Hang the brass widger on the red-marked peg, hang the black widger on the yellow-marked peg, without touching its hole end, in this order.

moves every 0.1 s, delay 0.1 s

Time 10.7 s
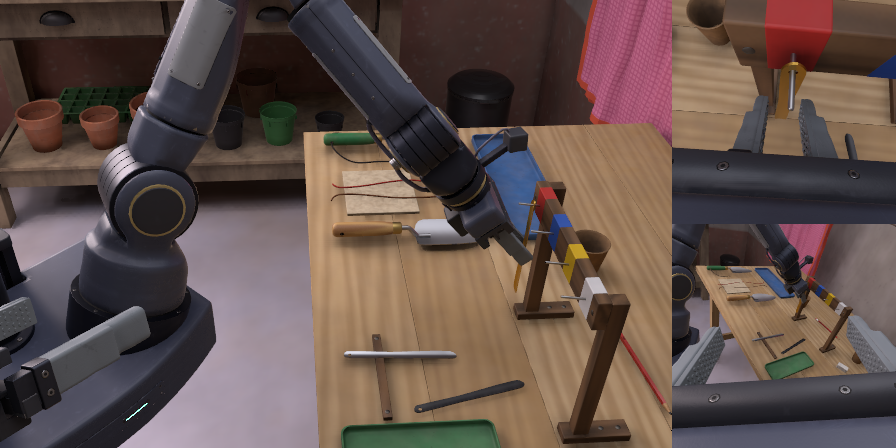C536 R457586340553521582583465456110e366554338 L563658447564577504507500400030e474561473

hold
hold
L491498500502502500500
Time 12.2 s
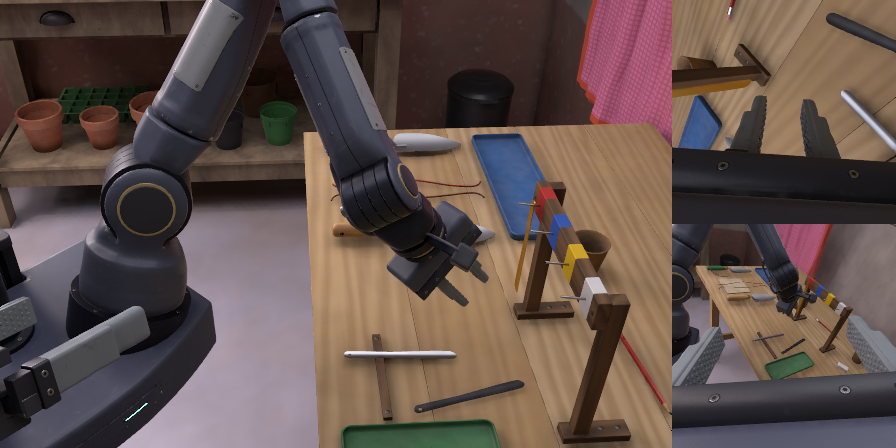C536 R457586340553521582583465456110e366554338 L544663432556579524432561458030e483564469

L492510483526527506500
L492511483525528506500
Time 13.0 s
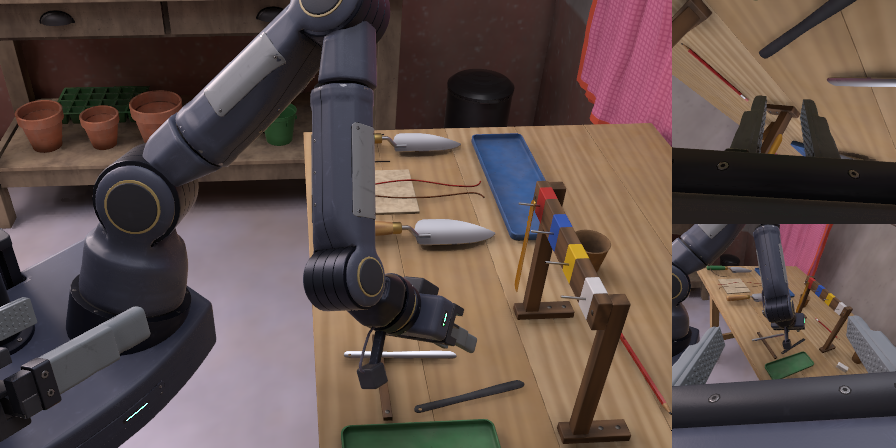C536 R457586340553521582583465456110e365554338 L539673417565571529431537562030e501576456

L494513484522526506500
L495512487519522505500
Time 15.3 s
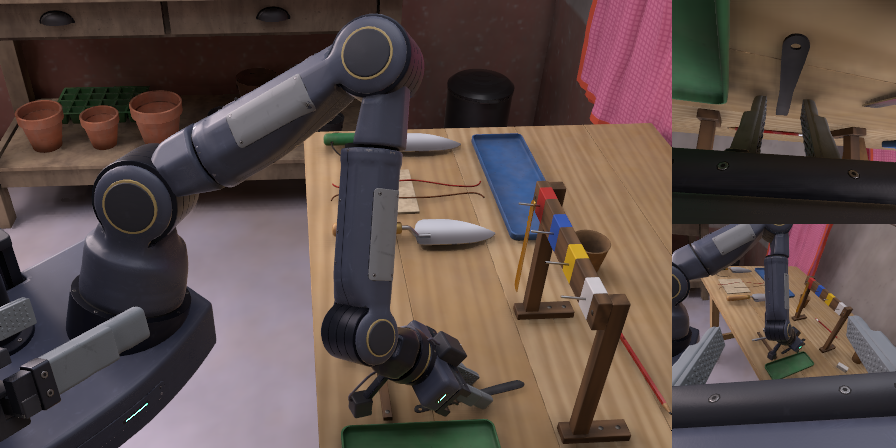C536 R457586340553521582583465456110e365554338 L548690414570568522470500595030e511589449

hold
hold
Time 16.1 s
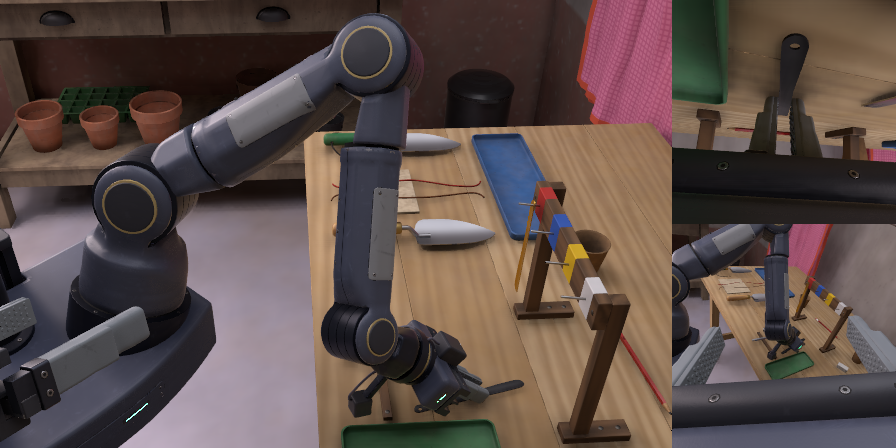C536 R457586340553521582583465456110e365554338 L548690414570568522470500595011e511589449

L499483501496495499500e494490508
L499478501490489498500
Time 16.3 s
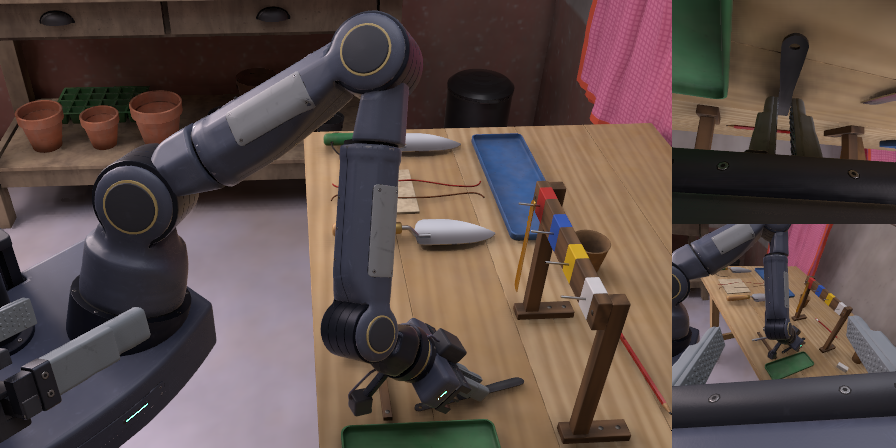C536 R457586340553521582583465456110e365554338 L548688414570568522468502595011e511588449

L499477500483482497500
R499500500 L498479502478477496500
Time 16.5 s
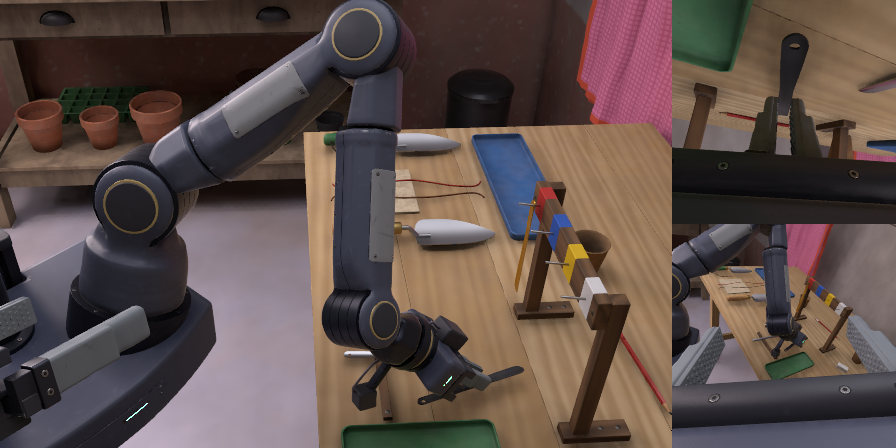C536 R457586340553521582583465456110e365554338 L548684414569569523459511590011e508585451

L498481502474473496500
L498484502473473496500
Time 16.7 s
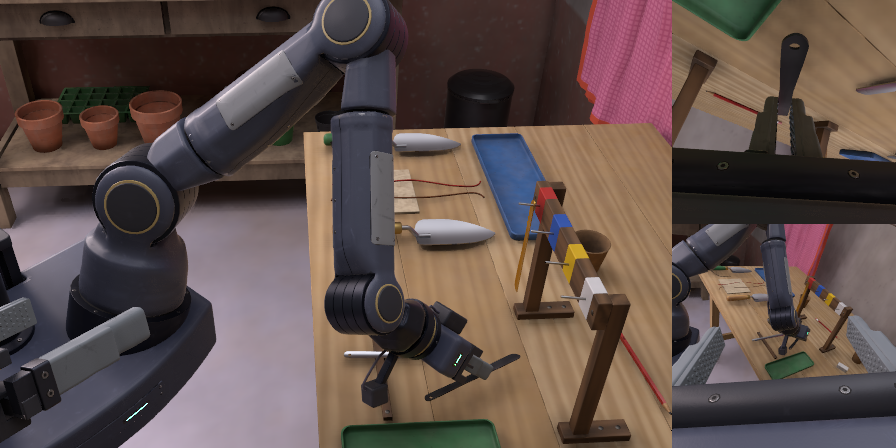C536 R457586340553521582583465456110e366554338 L547679415567570524444528578011e506582454

L498484502473472495500e491492514
L498484502474472495500e491492514
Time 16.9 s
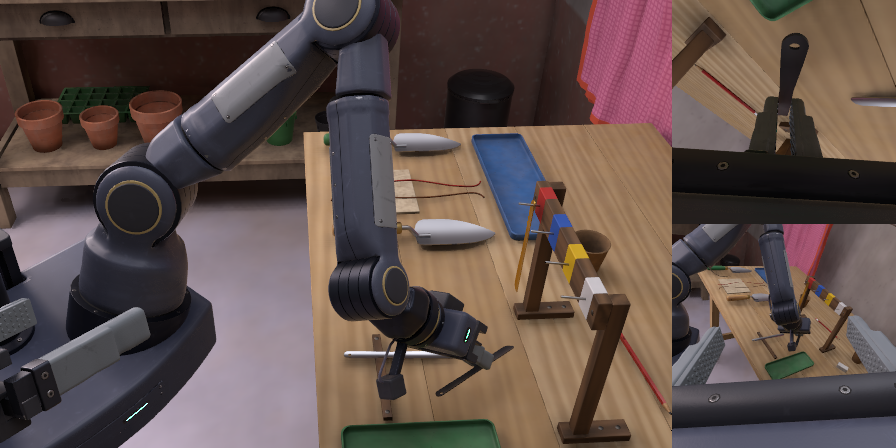C536 R457586340553521582583465456110e366554338 L547676415565573523431544557011e503579457

L498483502473472496500e489491513
L498484501473472496500
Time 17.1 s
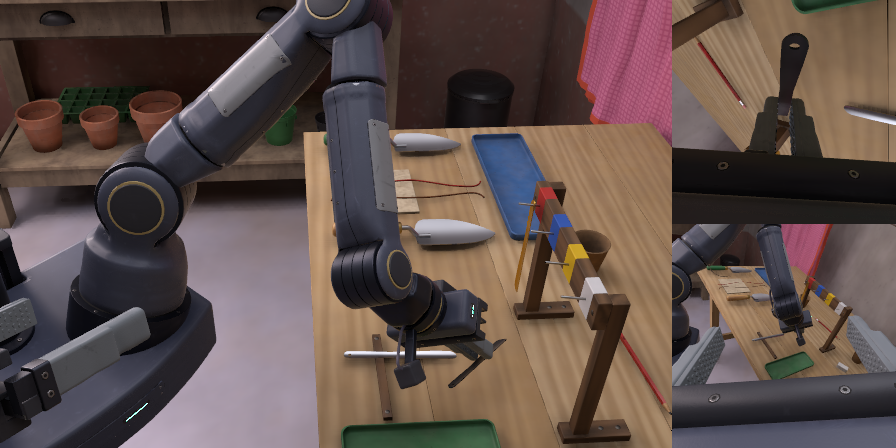C536 R457586340553521582583465456110e366554338 L547673415563575522423556531011e501578460

L499485501473471496500
L501487501474472495500
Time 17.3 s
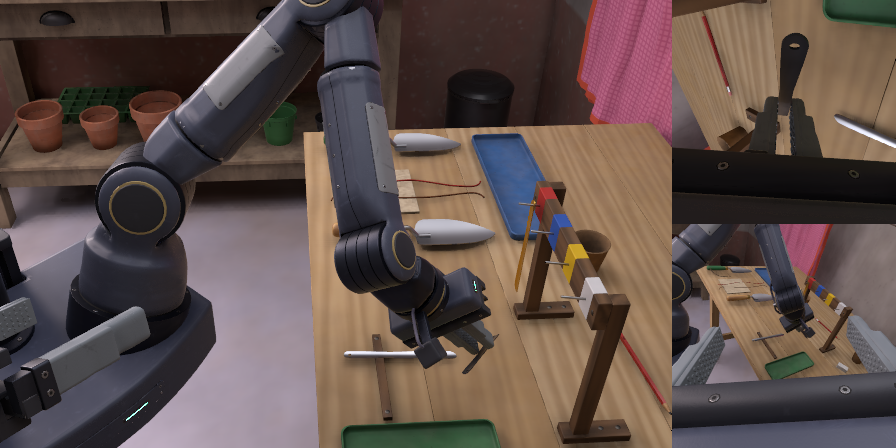C536 R457586340553521582583465456110e366554338 L546669415561577520421562502011e499575463

L502488501474472495500
L502490501474473496500
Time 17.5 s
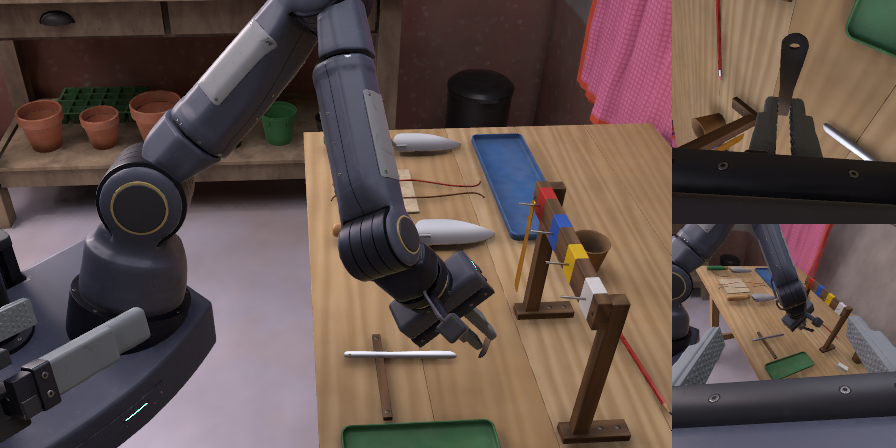C536 R457586340553521582583465456110e366554337 L547667415560578517427563473011e496573465

L503490502473472496500e491496511
L504490502473472495500
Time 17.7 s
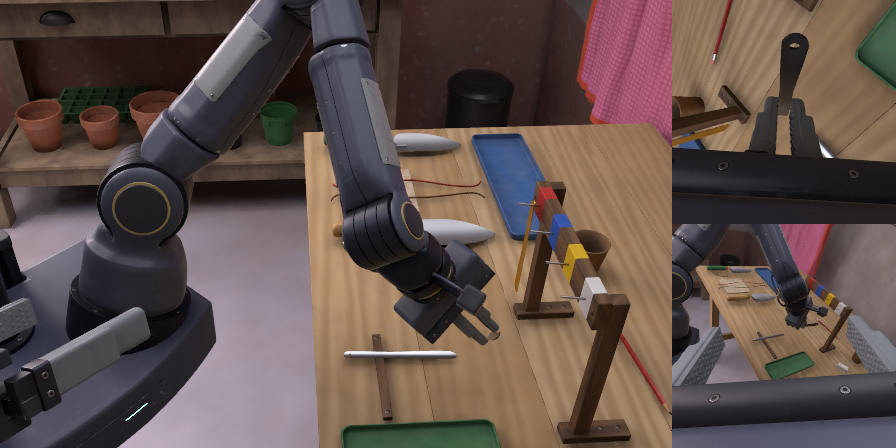C536 R457586340553521582583465456110e366554337 L548665416560579514437557447011e493572466

L504491501473472495500
L504491500473472495500
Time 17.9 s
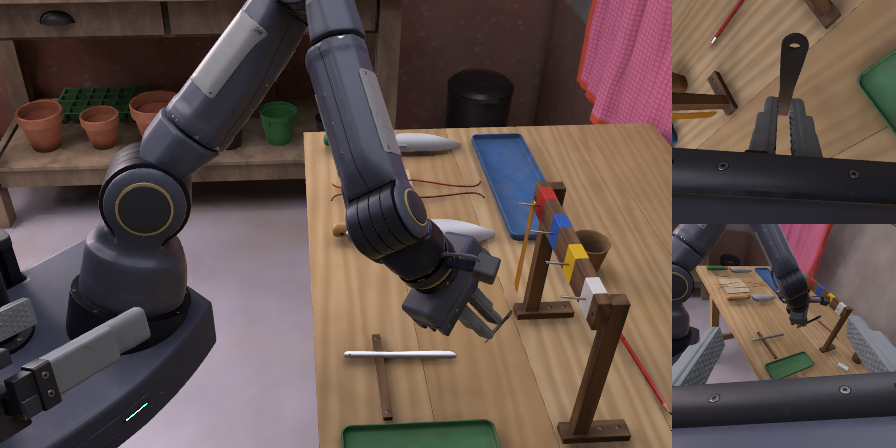C536 R457586340553521582583465456110e366554337 L549663416560579511453546425011e491571469

L504491501474472496500
L505491502475474496500
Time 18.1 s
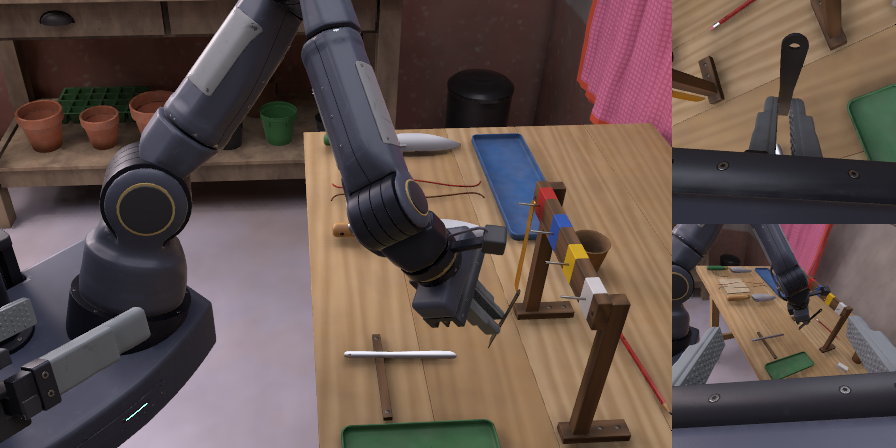C536 R457586340553521582583465456110e366554337 L550661416561579508473531409011e489569470

L507492502477476496500
L510494501484483497500
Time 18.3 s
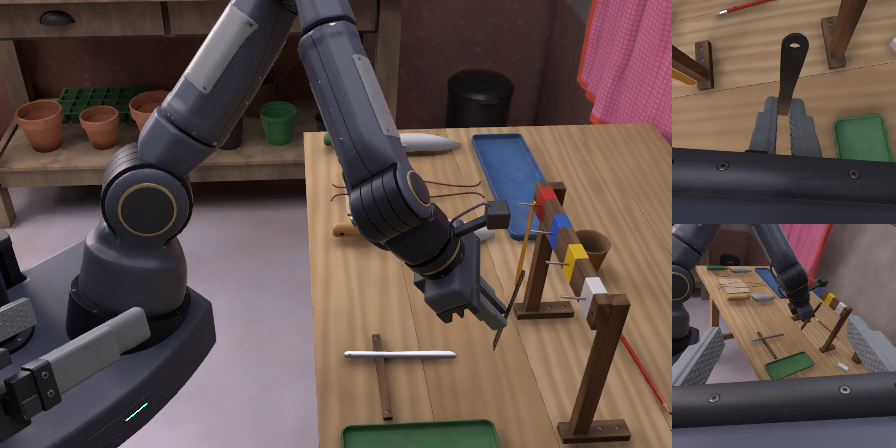C536 R457586340553521582583465456110e366554337 L551659416562578505492513401011e487568471

L513496501491490498500
L512499501496495499500
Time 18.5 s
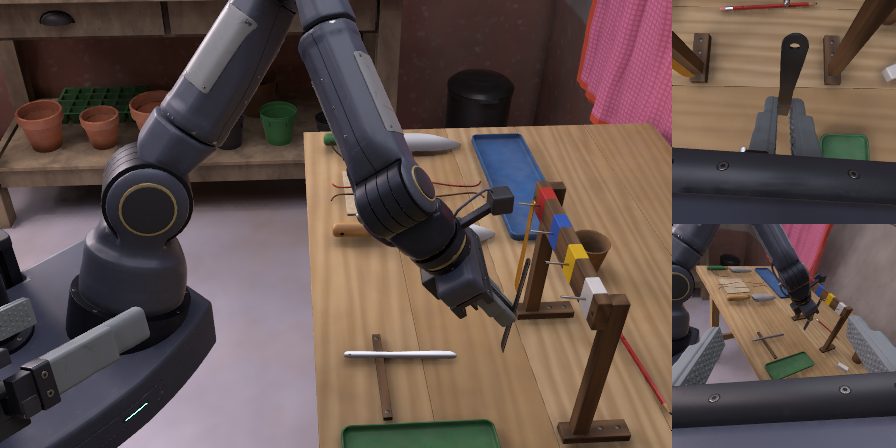C536 R457586340553521582583465456110e366554337 L554658416563577505503503400011e487568471

L508500501e506506503
L504499501
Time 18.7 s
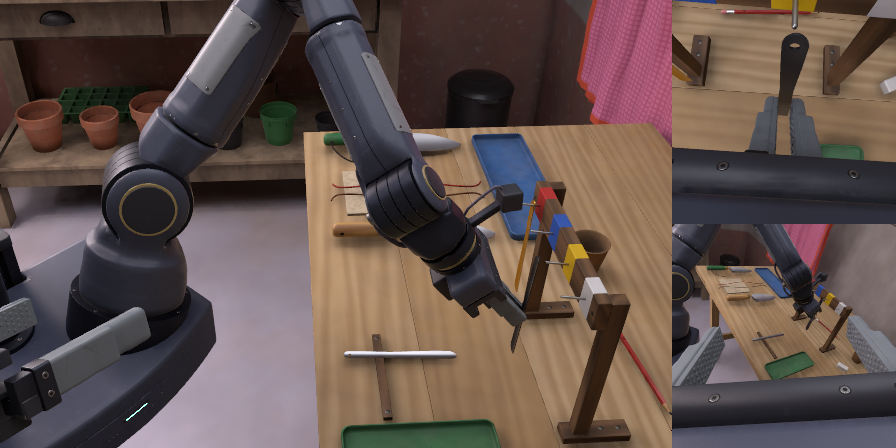C536 R457586340553521582583465456110e366554337 L556658417564577505506501400011e488569471

hold
hold
